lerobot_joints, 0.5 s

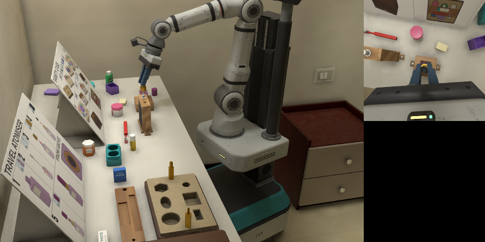R joints 17 -14 119 5 53 -12, 439 -100 119, 37 -5 -93, -12 -99 0, 14. Torso joints 199. Camera 1155 1300 763, -48 -74 -47, -84 54 1
{"j1.pos": 16.9, "j2.pos": -13.7, "j3.pos": 119.0, "j4.pos": 4.6, "j5.pos": 52.9, "j6.pos": -12.4, "grip.pos": 13, "t1.pos": 199.2}

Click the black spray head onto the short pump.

{"j1.pos": 16.8, "j2.pos": -13.5, "j3.pos": 119.8, "j4.pos": 4.5, "j5.pos": 51.9, "j6.pos": -12.3, "grip.pos": 0, "t1.pos": 199.6}
